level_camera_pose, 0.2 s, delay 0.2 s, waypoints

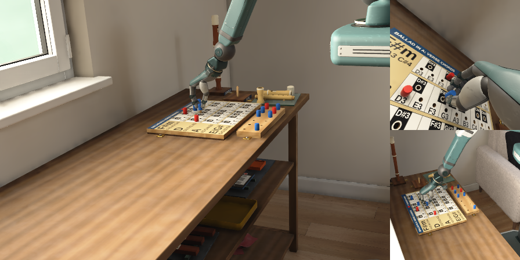R -12 478 1772, 0 100 0, -78 0 63, 7, tips 15 36 124, 24 58 125, 6 58 124. Base. Camera 1318, -2 31 95, 100 7 0
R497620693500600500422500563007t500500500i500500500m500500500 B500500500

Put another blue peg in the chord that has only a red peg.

R497621692500600500422500563000t502512496i498492497m500495498
